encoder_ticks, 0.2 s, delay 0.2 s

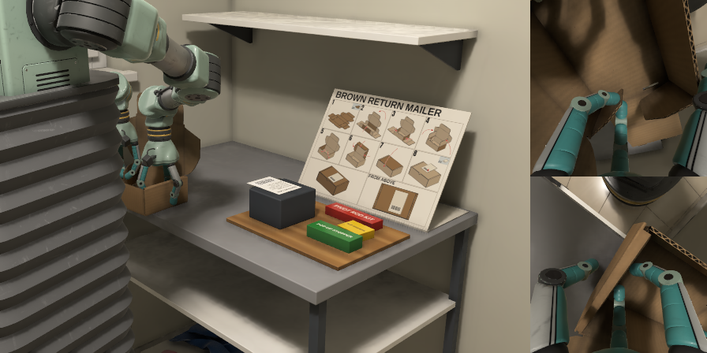R joints 67 -3 -103 57 102 -86 10, 496 46 28, -5 -4 -100, 17 98 -5, 45, tips 0 -41 147, 23 13 147, -20 13 147. L joints 35 12 -18 74 70 -129 53, 544 214 44, 1 -6 -100, -99 14 -2, 69, tips 0 113 127, 8 -2 143, -6 1 142. Torso joints 457. Base. Camera -701 -956 592, 82 48 -31, 51 -86 1
2810,2010,882,2697,3211,1073,2162,45,0,-41,147,23,13,147,-20,13,147,2441,2187,1838,2891,2845,583,2651,69,0,113,127,8,-2,143,-6,1,142,457,0,0,2048

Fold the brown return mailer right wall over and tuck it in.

2806,2014,891,2682,3228,1067,2142,24,0,-40,146,16,9,147,-14,8,147,2441,2187,1837,2889,2844,587,2648,54,0,113,127,-2,0,139,3,1,137,456,0,0,2048
